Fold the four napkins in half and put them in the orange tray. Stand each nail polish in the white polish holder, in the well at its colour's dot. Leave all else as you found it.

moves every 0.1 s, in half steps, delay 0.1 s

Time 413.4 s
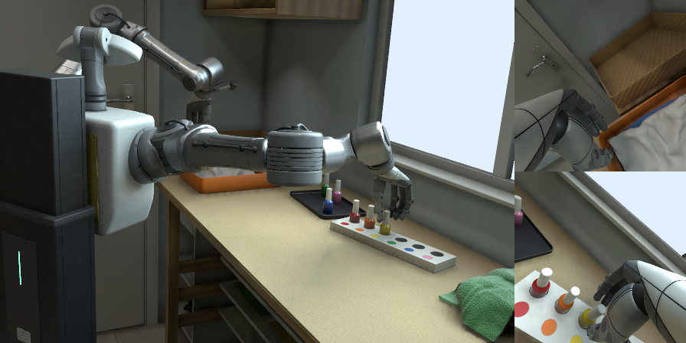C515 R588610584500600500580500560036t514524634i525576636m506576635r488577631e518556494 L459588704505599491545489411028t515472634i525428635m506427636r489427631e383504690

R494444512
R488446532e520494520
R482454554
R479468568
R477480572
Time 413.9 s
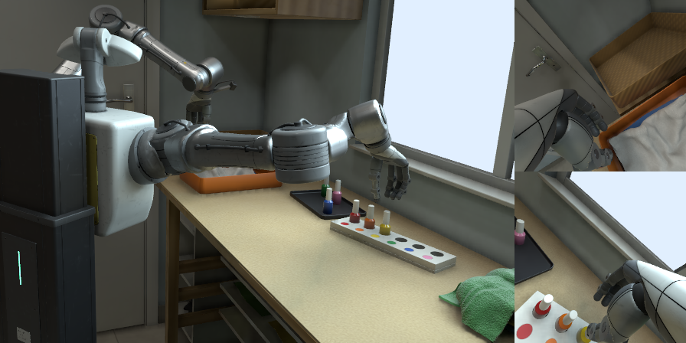C515 R585598593500600500580500560036t514524634i525576636m506576635r488577631e523553499 L459588704505599491545489411028t515472634i525428635m506427636r489427631e383504690

R475490574
R475492574
R475494574
R477492576
R475494576
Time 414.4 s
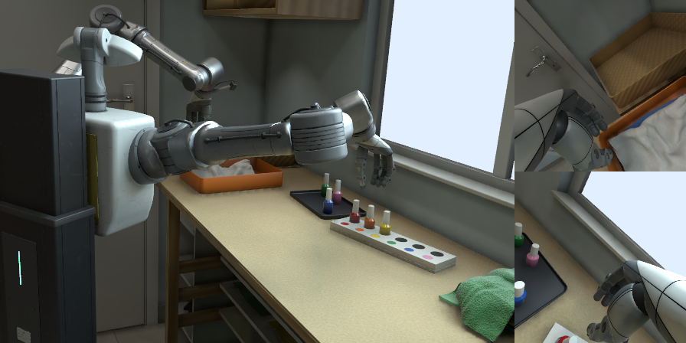C515 R580596611500600499580500560036t514524634i525576636m506576635r488577631e530548509 L459588704505599491545489411028t515472634i525428635m506427636r489427631e383504690

R475496576
R475496574
R477496576
R477498576
R477498576e525476572
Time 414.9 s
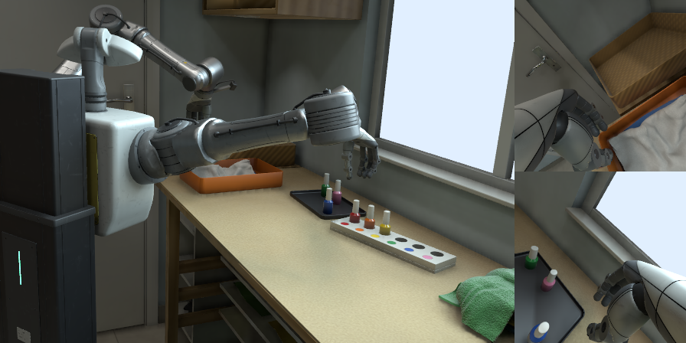C515 R574596633500600499580500560036t514524634i525576636m506576635r488577631e539541528 L458588704505599491545489411028t515472634i525428635m506427636r489427631e383504690

R475498574e521474574
R475498576e517472576
R475500576e517482578
R477500574e513484578
R477502574
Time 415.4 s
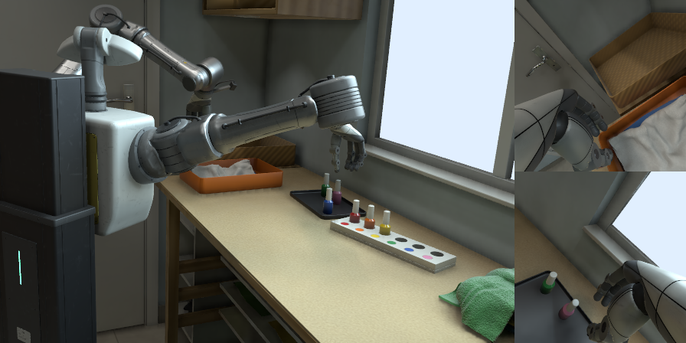C515 R568597652500600499580500560036t514524634i525576636m506576635r488577631e544535547 L458588704505599491545489411028t515472634i525428635m506427636r489427631e383504690

R477502574
R475506574
R475514572
R478528564
R482540552
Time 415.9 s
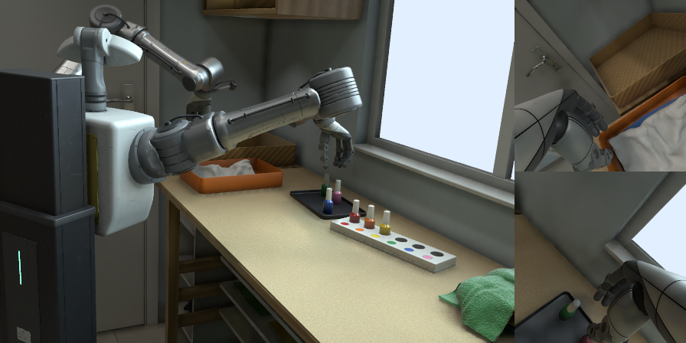C515 R563600671500600499580500560036t514524634i525576636m506576635r488577631e545533567 L458588704505599491545489411028t515472634i525428635m506427636r489427631e383504690

R488550530
R494548512e506518526
R496540502e504512514
R496528500
R496514500
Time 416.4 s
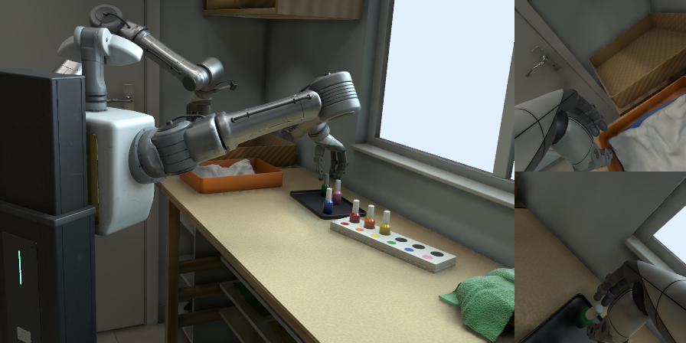C515 R562612676500600500580500560036t514524634i525576636m506576635r488577631e546537573 L459588704505599491545489411028t515472634i525428635m506427636r489427631e383504690

hold
hold
Rt500503500i500496500m500498500r500498500
Rt501506500i500493500m500495500r500495500
hold
Rt501505500i500493500m500495500r500495500
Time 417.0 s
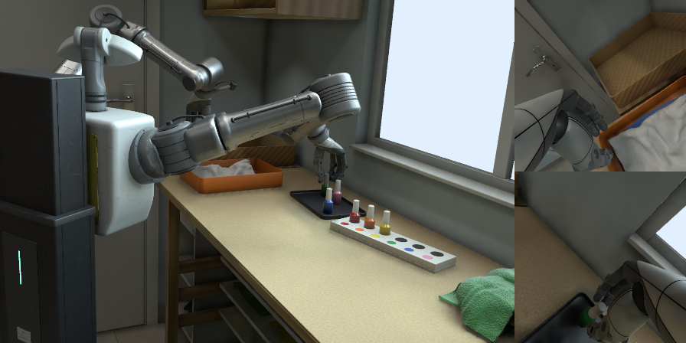C515 R562612676500600500580500560031t515527634i525573636m506574635r489575631e546537573 L458588704505599491545489411028t515472634i525428635m506427636r489427631e383504690

Rt501505500i500493500m500495500r500495500
Ri500493500m500495500r500495500
Rt501504500i500493499m500495500r500495500
Rt501505500i500493499m500495500r500495500
Ri500493500m500495500r500495500
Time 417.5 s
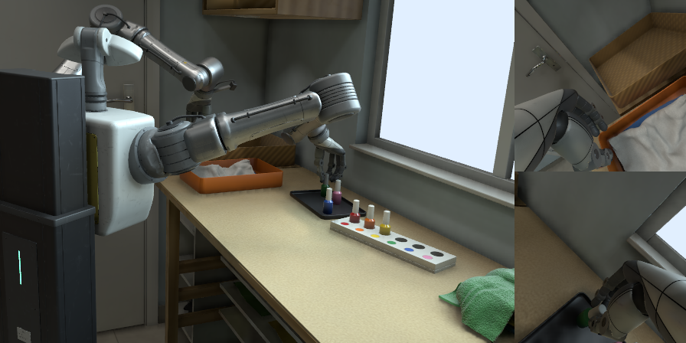C515 R562612676500600500580500560013t516534634i525562636m506566636r489567631e546537573 L458588704505599491545489411028t515472634i525428635m506427636r489427631e383504690

Rt500500499i500499500m500495500r500495500
Rm500495500r500495500
Rm500495500r500495500
Rt500501500m500494500r500495500
Rt501506499i499495499m500500499r500494500
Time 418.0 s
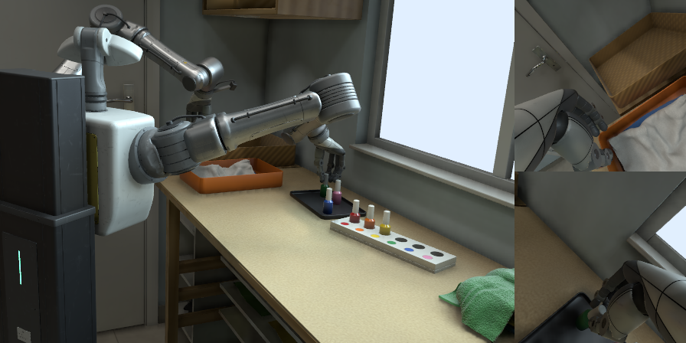C515 R562612676500600500580500560011t516533634i525561636m506559636r489559632e546537573 L459588704505599491545489411028t515472634i525428635m506427636r489427631e383504690

Rt501511498i499493498m500500499
Rt502515496i498491497m500499498
Rt501510498i499494498
Rt501508498
Rt500508498
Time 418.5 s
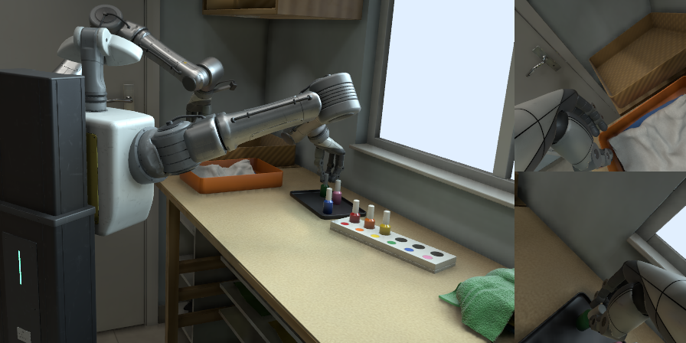C515 R562612676500600500580500560008t516535634i525560636m506559635r489554631e546537573 L458588704505599491545489411028t515472634i525428635m506427636r489427631e383504690

Rt501508498
hold
hold
R498486498
R498472498
R498454500
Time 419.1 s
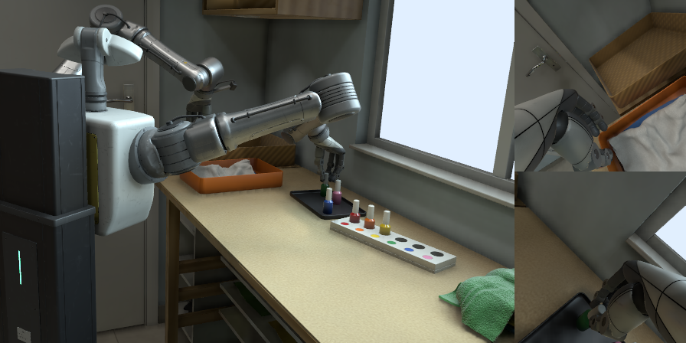C515 R562610675500600500580500560008t516535634i525560636m506559635r489554631e546536572 L459588704505599491545489411028t515472634i525428635m506427636r489427631e383504690

R496442500
R498430494
R502424488t500509498
R506430478t500509498e492478476
R508440466t500509498e492480468
